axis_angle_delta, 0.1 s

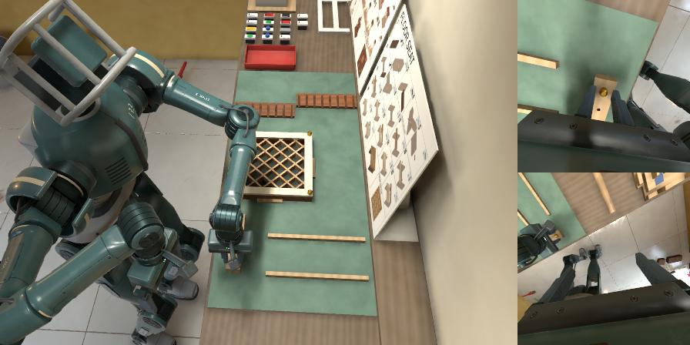R 360 -298 1188, 0 0 -100, 0 -100 0, 110. L 411 -78 905, -1 1 -100, -97 -24 0, 28. Base. Camera 682 -624 2057, -20 58 -79, 95 30 -2

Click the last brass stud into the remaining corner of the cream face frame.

right position: 0.0 0.0 0.0
left position: 0.0 0.1 -0.2; rotation: -0.68 -0.73 0.05 0.7
